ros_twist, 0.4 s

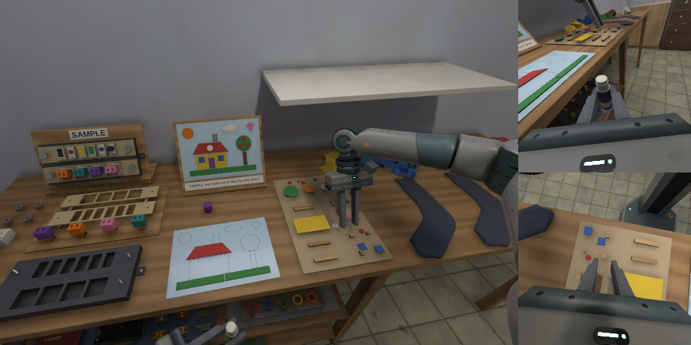R 513 -382 846, -41 -4 -91, -2 100 -3, 31. L 320 1 775, 42 -80 -42, -88 -47 0, 27. Base. Head -12 39. Camera 139 -18 1404, 76 -16 -63, -21 -98 0

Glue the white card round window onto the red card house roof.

right_twist: {linear: {x: 0.009, y: 0.014, z: -0.003}, angular: {x: -0.11, y: -0.19, z: -0.59}}
right_gripper: {position: 0.028}
left_twist: {linear: {x: 0.000, y: 0.000, z: 0.000}, angular: {x: 0.00, y: 0.00, z: 0.00}}
left_gripper: {position: 0.000}
cmd_vel: {linear: {x: 0.000, y: 0.000}, angular: {z: 0.000}}
head: {pan: 0.00, tilt: 0.00}
